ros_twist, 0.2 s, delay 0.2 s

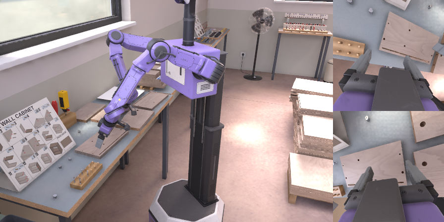R 435 -168 878, 42 -23 -88, -77 -60 -21, 94. L 571 48 914, 18 -42 -89, -70 -69 19, 94. Base. Camera 938 1311 1663, -45 -79 -42, -87 50 1

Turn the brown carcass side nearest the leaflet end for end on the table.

right_twist: {linear: {x: 0.000, y: 0.000, z: 0.000}, angular: {x: 0.00, y: 0.00, z: 0.00}}
right_gripper: {position: 0.094}
left_twist: {linear: {x: 0.044, y: -0.101, z: -0.051}, angular: {x: -0.03, y: 0.04, z: -0.14}}
left_gripper: {position: 0.094}
cmd_vel: {linear: {x: 0.000, y: 0.000}, angular: {z: 0.00}}
